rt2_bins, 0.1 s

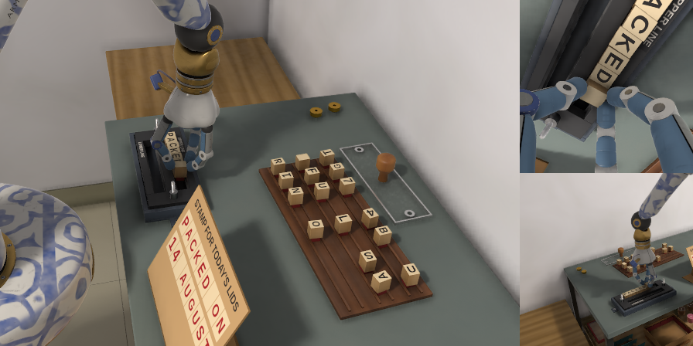R 404 248 851, -11 2 -99, 99 3 -11, 16, tips 0 -29 147, 7 5 147, -9 5 146. Base. Camera 270 -631 1499, 23 76 -61, 96 -27 3

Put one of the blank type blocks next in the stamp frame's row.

0 127 129 126 127 122 128 253 128 128 128 128 128 128 128 128 128 128 128 128
